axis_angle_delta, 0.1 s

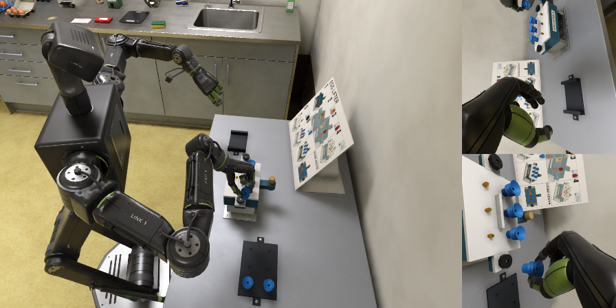R 471 -155 176, 21 -45 -87, 91 42 0, 11, tips 15 29 124, 16 65 125, 6 45 63, -10 42 56, -22 41 51. L 430 329 200, 50 18 -85, -34 94 0, 39, tips 16 -20 124, 23 -73 125, 7 -74 125, -10 -40 66, -21 -39 59. Base. Camera 333 -746 938, 11 71 -70, 99 -14 1

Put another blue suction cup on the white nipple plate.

right position: -1.1 4.4 0.8; rotation: -0.02 0.00 1.00 2.3; gripper: 0.0; thumb: 0.2 1.9 -0.6; index: 0.3 -1.9 -0.7; middle: 0.0 0.0 0.0; ring: 0.0 0.1 -0.1; little: 0.0 0.1 0.0
left position: 0.0 0.0 0.0; gripper: 3.8; thumb: 0.1 0.0 0.0; index: 0.0 0.1 0.0; middle: 0.0 0.1 0.0; ring: 0.0 0.0 0.0; little: 0.0 0.0 0.0
